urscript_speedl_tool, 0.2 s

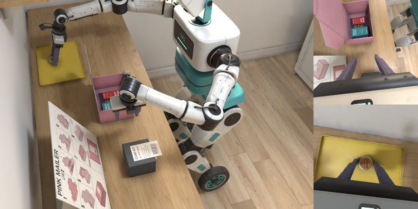R -542 1178 1486, -30 95 -9, -29 0 96, 68. L -112 1051 962, -11 93 36, 96 0 29, 70. Base. Camera 1199, 1 72 70, 100 -1 0

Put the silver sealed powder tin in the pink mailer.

speedl(in_tool([-0.001, 0.000, 0.002, 0.00, 0.00, 0.00]), a=5) # right
rq_move(175) # right
speedl(in_tool([0.000, 0.000, 0.000, 0.00, 0.00, 0.00]), a=5) # left
rq_move(115) # left
set_base([0.000, 0.000, 0.00])
